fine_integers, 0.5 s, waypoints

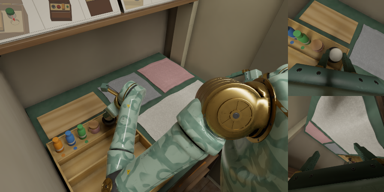R 432 63 971, 34 63 -70, -83 -15 -54, 110. L 299 562 894, 27 52 -81, 88 -47 0, 39. Base. Camera -212 377 1495, 72 6 -69, 12 -99 4
43223,6323,97060,-19290,13347,1107,11000,29928,56161,89373,-23305,-14069,-7507,3943,0,0,0

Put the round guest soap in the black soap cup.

43227,6330,97057,-19288,13347,1109,11000,30052,56389,88836,-23054,-13897,-7872,3054,0,-2,-3
